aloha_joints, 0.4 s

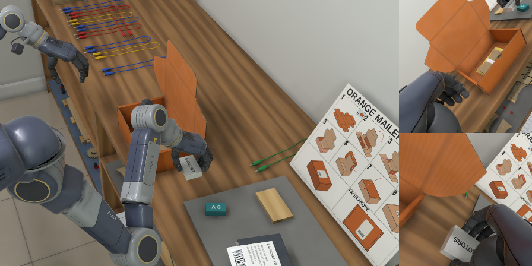R joints 46 40 -58 108 9 -100 46, 506 -257 913, 1 -1 -100, 89 -46 1, 40, tips 15 19 124, 21 74 125, 4 74 125, -12 74 122, -28 70 109. L joints 63 63 -66 99 83 -74 -24, 500 205 981, 9 -11 -99, -62 77 -14, 57, tips 15 -10 124, 21 -83 125, 4 -82 125, -12 -84 122, -27 -85 109. Torso joints 557. Base. Camera -314 -895 1925, 61 45 -65, 62 -78 4
[1.092, 1.096, -1.150, 1.732, 1.448, -1.296, -0.426, 0.60, 0.015, -0.010, 0.124, 0.021, -0.083, 0.125, 0.004, -0.082, 0.125, -0.012, -0.084, 0.122, -0.027, -0.085, 0.109, 0.795, 0.690, -1.012, 1.886, 0.152, -1.752, 0.797, 0.42, 0.015, 0.019, 0.124, 0.021, 0.074, 0.125, 0.004, 0.074, 0.125, -0.012, 0.074, 0.122, -0.028, 0.070, 0.109, 0.557, 0.000, 0.000, 0.000]

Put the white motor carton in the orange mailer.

[1.093, 1.096, -1.149, 1.733, 1.448, -1.296, -0.426, 0.60, 0.015, -0.010, 0.124, 0.021, -0.083, 0.125, 0.004, -0.082, 0.125, -0.012, -0.084, 0.122, -0.027, -0.085, 0.109, 0.462, 0.799, -0.996, 1.711, 0.121, -1.797, 1.025, 0.27, 0.016, 0.037, 0.120, 0.021, 0.064, 0.123, 0.004, 0.068, 0.124, -0.012, 0.071, 0.121, -0.028, 0.070, 0.109, 0.557, 0.000, 0.000, 0.000]
